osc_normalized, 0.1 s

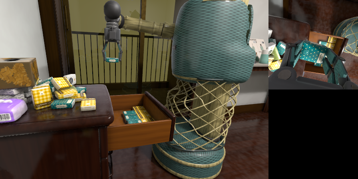R 608 156 816, 2 0 -100, -100 -4 -2, 66. Base. Camera 580 924 872, -12 -95 -29, -99 12 3

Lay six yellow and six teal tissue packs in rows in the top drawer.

[-0.046, 0.003, -0.135, -0.008, 0.010, 0.020, -0.15, 0.000, 0.000, 0.000]
